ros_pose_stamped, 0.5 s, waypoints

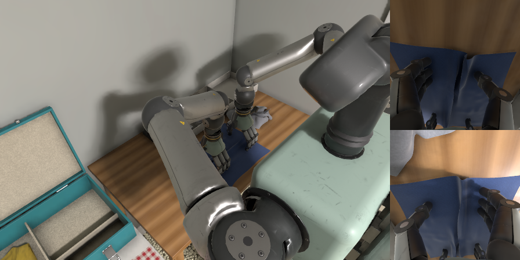R 475 -310 17, -1 -1 -100, -100 -2 1, 92, tips 0 -55 145, 23 54 147, 0 55 147, -23 54 147. L 469 -127 18, 0 1 -100, 100 2 0, 83, tips 0 48 146, 23 -54 148, 0 -53 147, -23 -55 147. Base. Camera -14 406 886, 53 -49 -69, -70 -72 -3
right_pose: {position: {x: 0.4748, y: -0.3097, z: 0.0175}, orientation: {x: 0.715, y: -0.699, z: -0.001, w: 0.006}}
right_gripper: {position: 0.0921}
right_thumb: {thumb_x: 0.0000, thumb_y: -0.0551, thumb_z: 0.1451}
right_index: {index_x: 0.0230, index_y: 0.0544, index_z: 0.1469}
right_middle: {middle_x: 0.0000, middle_y: 0.0547, middle_z: 0.1468}
right_ring: {ring_x: -0.0230, ring_y: 0.0543, ring_z: 0.1469}
left_pose: {position: {x: 0.4685, y: -0.1272, z: 0.0184}, orientation: {x: -0.698, y: -0.716, z: -0.002, w: 0.002}}
left_gripper: {position: 0.0829}
left_thumb: {thumb_x: 0.0000, thumb_y: 0.0479, thumb_z: 0.1460}
left_index: {index_x: 0.0230, index_y: -0.0537, index_z: 0.1476}
left_middle: {middle_x: 0.0000, middle_y: -0.0528, middle_z: 0.1474}
left_ring: {ring_x: -0.0230, ring_y: -0.0545, ring_z: 0.1474}
base: {forward: 0.0000, left: 0.0000, turn_left: 0.000}

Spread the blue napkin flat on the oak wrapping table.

right_pose: {position: {x: 0.4742, y: -0.3102, z: 0.0153}, orientation: {x: 0.715, y: -0.699, z: 0.000, w: 0.005}}
right_gripper: {position: 0.0895}
right_thumb: {thumb_x: 0.0000, thumb_y: -0.0537, thumb_z: 0.1447}
right_index: {index_x: 0.0230, index_y: 0.0540, index_z: 0.1467}
right_middle: {middle_x: 0.0000, middle_y: 0.0531, middle_z: 0.1466}
right_ring: {ring_x: -0.0230, ring_y: 0.0521, ring_z: 0.1463}
left_pose: {position: {x: 0.4686, y: -0.1268, z: 0.0155}, orientation: {x: -0.698, y: -0.716, z: -0.003, w: 0.002}}
left_gripper: {position: 0.0766}
left_thumb: {thumb_x: 0.0000, thumb_y: 0.0456, thumb_z: 0.1450}
left_index: {index_x: 0.0230, index_y: -0.0485, index_z: 0.1475}
left_middle: {middle_x: 0.0000, middle_y: -0.0488, middle_z: 0.1473}
left_ring: {ring_x: -0.0230, ring_y: -0.0497, ring_z: 0.1475}
